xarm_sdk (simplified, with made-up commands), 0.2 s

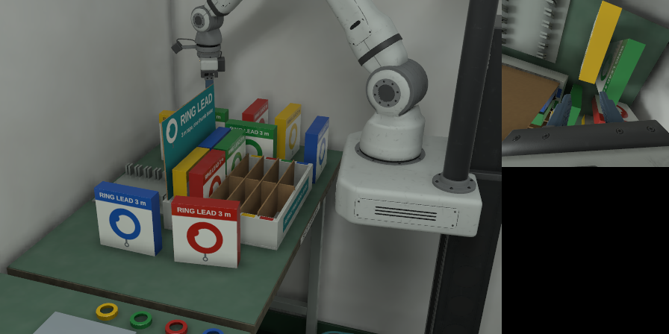R 570 -216 207, 0 -1 -100, 30 -95 0, 46. Base. Camera 98 1380 772, 19 -88 -43, -98 -22 1
arm.set_servo_cartesian([570.2, -216.0, 207.3, 179.7, 0.3, 17.6])
arm.set_gripper_position(358)
base.move(0.0, 0.0, 0.0)

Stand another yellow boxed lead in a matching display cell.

arm.set_servo_cartesian([622.7, -218.8, 180.0, 179.7, -0.2, 1.1])
base.move(0.2, 0.0, 0.0)
